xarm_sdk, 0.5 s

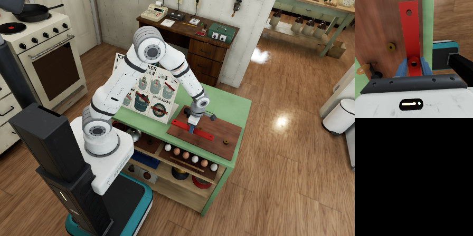R 366 -351 887, 0 0 -100, -100 1 0, 34. Base. Camera -371 -485 1751, 65 20 -73, 41 -91 11
arm.set_servo_cartesian([365.5, -350.6, 887.3, 180.0, 0.3, -90.5])
arm.set_gripper_position(262)
base.move(0.0, 0.0, 0.0)

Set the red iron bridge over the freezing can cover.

arm.set_servo_cartesian([377.7, -334.8, 1013.2, 180.0, 0.3, -84.9])
arm.set_gripper_position(0)
base.move(-0.1, 0.0, 0.0)
